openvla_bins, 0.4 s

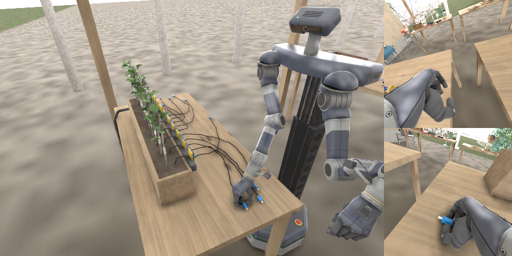R 248 375 976, 17 97 19, -94 21 -25, 7, tips 18 30 107, 18 60 108, 7 43 74, -10 40 66, -21 39 59. L 439 309 647, -16 69 71, 73 -40 56, 15, tips 17 -26 107, 17 -68 107, 6 -44 74, -10 -40 66, -22 -39 60. Base. Camera 854, -5 -84 -55

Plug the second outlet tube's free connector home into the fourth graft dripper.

128 125 126 128 129 129 0 129 135 124 129 122 123 128 128 126 128 128 126 128 128 126 128 128 128 128 128 128 40 128 128 128 128 128 128 128 128 128 128 128 128 128 128 128 128 128 128
